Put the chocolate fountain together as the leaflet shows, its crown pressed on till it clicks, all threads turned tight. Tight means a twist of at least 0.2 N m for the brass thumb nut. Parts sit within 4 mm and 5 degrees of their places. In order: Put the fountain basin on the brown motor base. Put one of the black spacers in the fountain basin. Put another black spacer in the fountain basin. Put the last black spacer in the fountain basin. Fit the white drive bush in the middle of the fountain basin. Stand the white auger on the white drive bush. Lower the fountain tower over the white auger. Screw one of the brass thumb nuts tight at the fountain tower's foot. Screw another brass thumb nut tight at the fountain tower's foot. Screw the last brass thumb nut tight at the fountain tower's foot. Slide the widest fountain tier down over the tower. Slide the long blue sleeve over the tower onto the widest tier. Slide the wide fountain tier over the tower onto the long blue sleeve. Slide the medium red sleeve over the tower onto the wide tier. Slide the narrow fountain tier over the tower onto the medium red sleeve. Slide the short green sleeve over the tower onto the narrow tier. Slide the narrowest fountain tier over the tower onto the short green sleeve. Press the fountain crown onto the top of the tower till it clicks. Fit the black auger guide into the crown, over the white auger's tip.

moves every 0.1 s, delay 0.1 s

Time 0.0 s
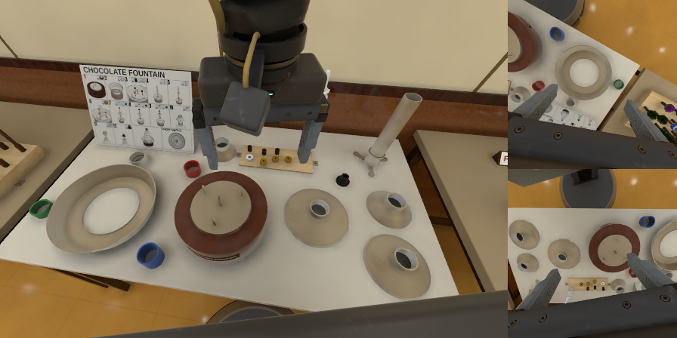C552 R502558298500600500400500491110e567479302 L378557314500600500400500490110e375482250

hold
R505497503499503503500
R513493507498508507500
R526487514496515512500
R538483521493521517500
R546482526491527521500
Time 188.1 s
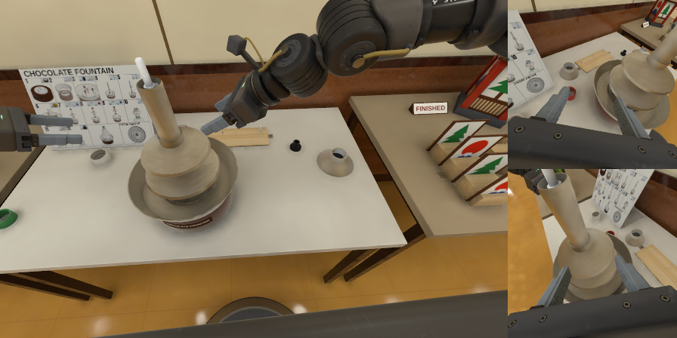C552 R480577347424562519524500597073e594520327 L392592352564554555566499425073e343556250

R571492513499503497500e557499469 L506553539502505498500
R571492511499504497500e554501466 L507555537502505498500
R571493509499504498500e552504463 L508555536502505499500
R571494507499504498500 L509555536502504499500
R572494505499505499500 L511554535501504499500
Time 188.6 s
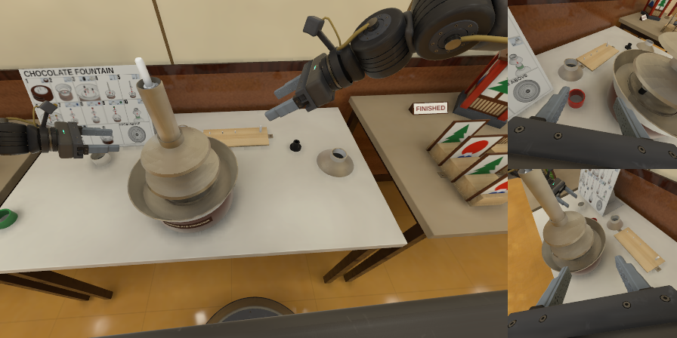C552 R514573353428566523530500596073e622520311 L395618371571550550558499418073e352568272

R572494503500506499500 L514553530501503499500
R572495501500507500500 L515546525501502500500
R571495499500507501500 L514536516501501500500
R571494497501508502500e536522450 L510524510
R571494496501510503500e532524449 L506512505
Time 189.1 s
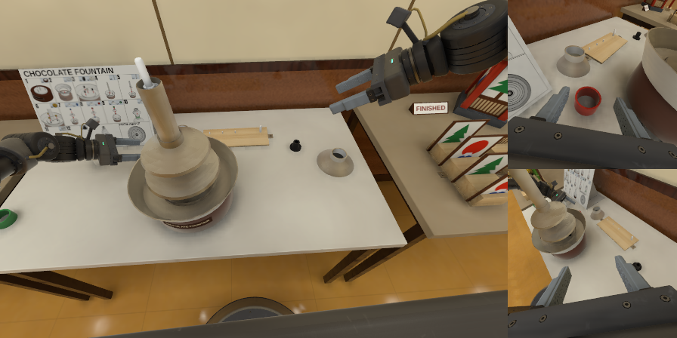C552 R548570354430565529539500592073e643528290 L402642384574549546553500415073e369580291

R571494496502511504500 L502505502
R567494496502512504500
R561494497502511504500
R548495499502509503500
R534497499502507502500
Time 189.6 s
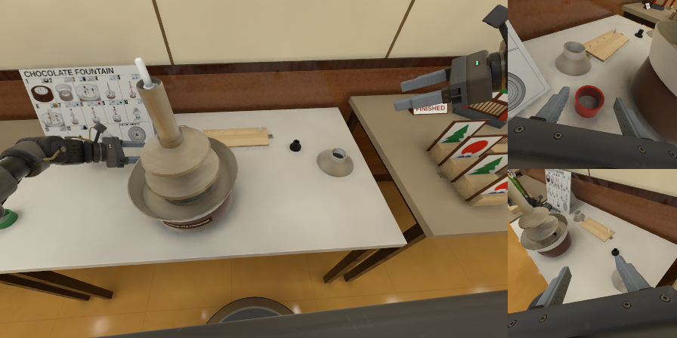C552 R581567352433560544554500584073e656542267 L403646385574548547553500415073e371582294

R517498500501504501500
hold
hold
hold
L504507503
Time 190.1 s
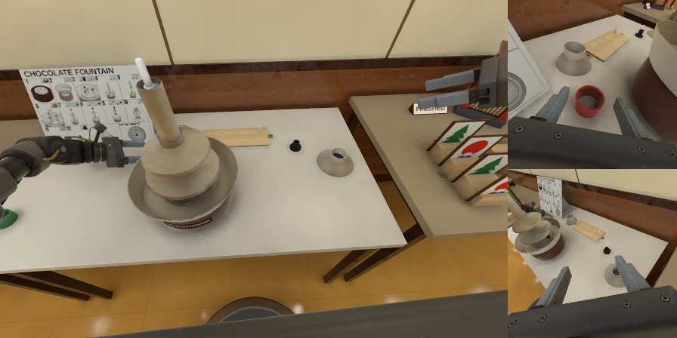C552 R590566352434557549560500580073e658546262 L403646385574548547554500416073e372582294

L509514505
L512520507
L511520507
L509518505
L507514504
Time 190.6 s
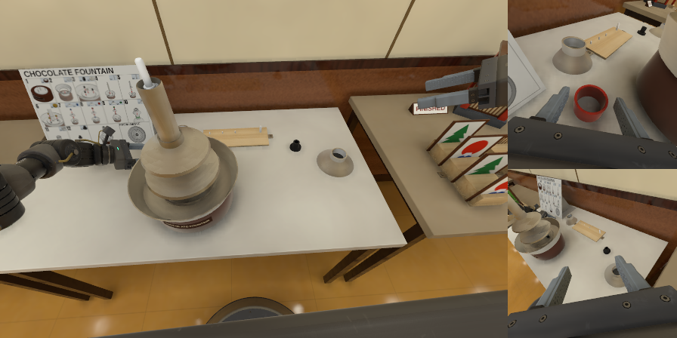C552 R590566352434557549560500580073e657546262 L407652388574548547553500415073e378586297

L504507502
L501503501
hold
hold
hold
L500500500500499500460
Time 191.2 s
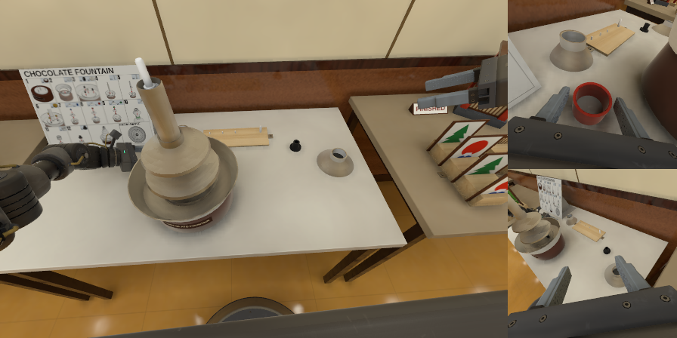C552 R590566352434557549560500580073e658546262 L409656389574548547554500416073e382589299

L500500500500499500460
L500500500500500500460
L500499500500501500460
L500499500500500500490
L500500500500500500490
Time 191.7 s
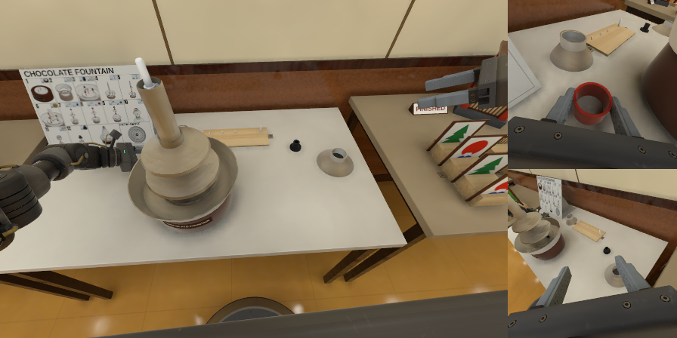C552 R590566352434557549560500580073e658546262 L409656389574548547554500416057e382589299

L500500500500500500490
hold
hold
hold
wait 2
L500488500
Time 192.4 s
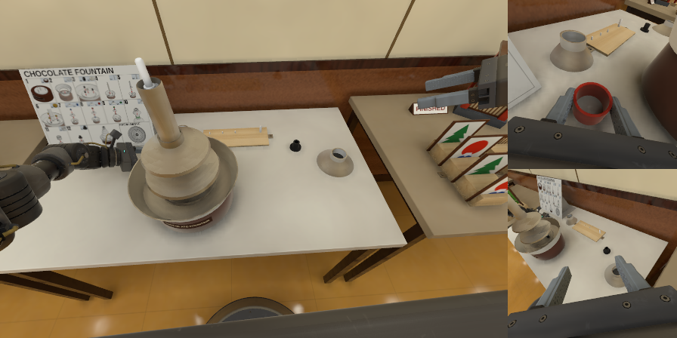C552 R590566352434557549560500580073e657546262 L409656389574548547554500416057e382589299

L500475499
L501458498
L504447495500501500500
L508438492500503500500
L511435489500504500500
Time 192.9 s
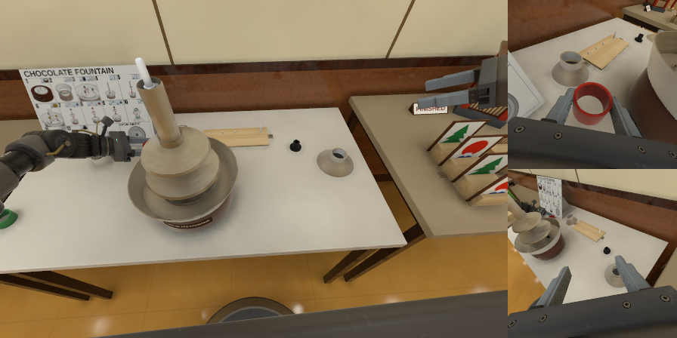C552 R590566352434557549560500580073e658546262 L410639388574549547554500416057e372581295

L513434487500504499500
L514434487500504499500
L516434487500505499500
L517435488500505500500
L519436488499504500500
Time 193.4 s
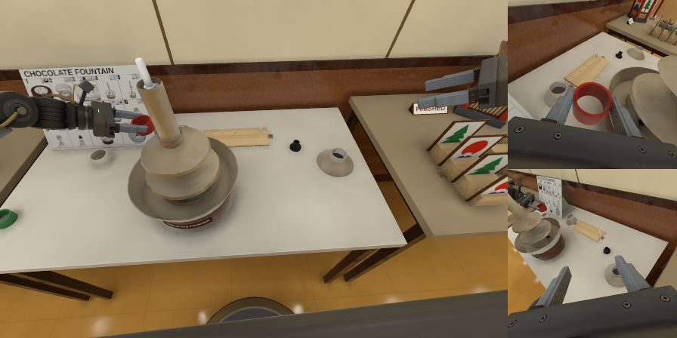C552 R590566352434557549560500580073e658546262 L416607382577548542548500412057e361565288

L520436488499504500500
L522435487500504500500
L523437486500505500500
L524437486500505499500
L526438485500505499500
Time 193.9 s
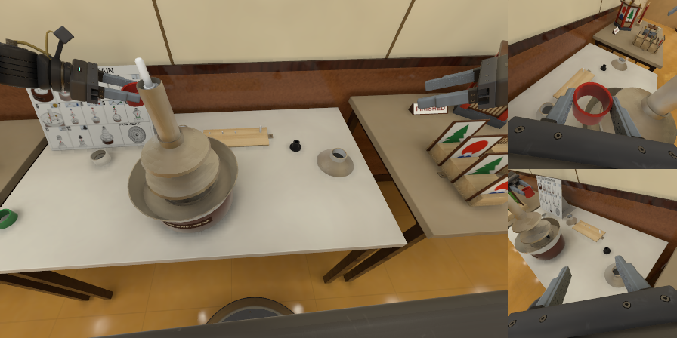C552 R590566352434557549560500580073e658546262 L426576376579549537542500409057e359551287

L527440484500504500500
L528441483500504500500
L530442480500504500500
L532444477500504500500
L533447471500504500500
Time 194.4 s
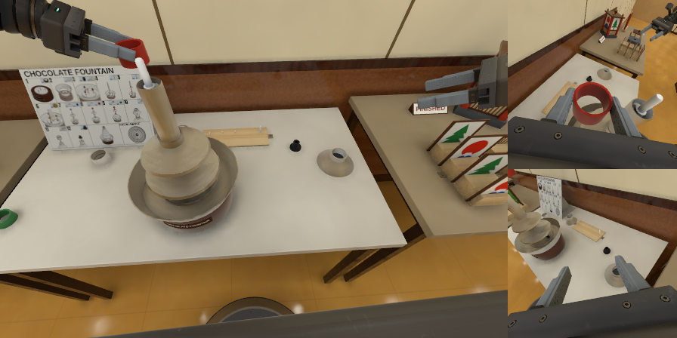C552 R590566352434557549560500580073e658546262 L440547367582549531536500407057e362538289

L531455464500504500500
L525473455500504500500
L517493452500503500500
L508519466
L502535484
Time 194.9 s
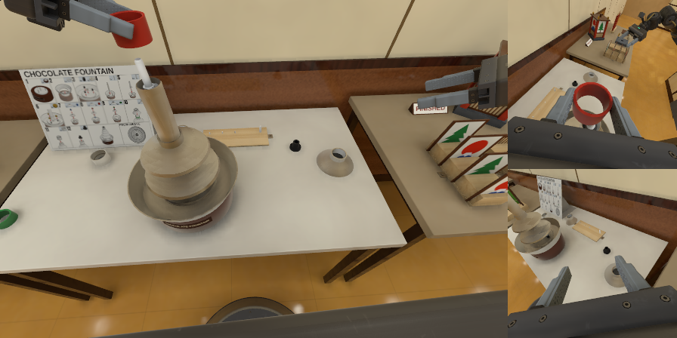C552 R590566352434557549560500580073e657546262 L452534348583549527531501405057e362532286

L500539497499501499500
L500530501
L500517501
L500506499
hold
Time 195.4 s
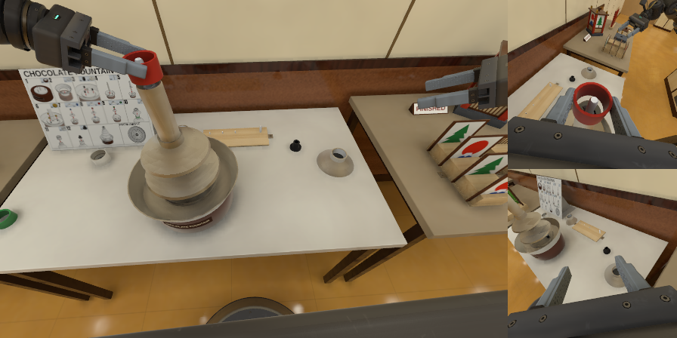C552 R590566352434557549560500580073e657546262 L453547346583549526530500405057e358541283

hold
hold
L499506500500500501500
L499512499
L499517498501500501500
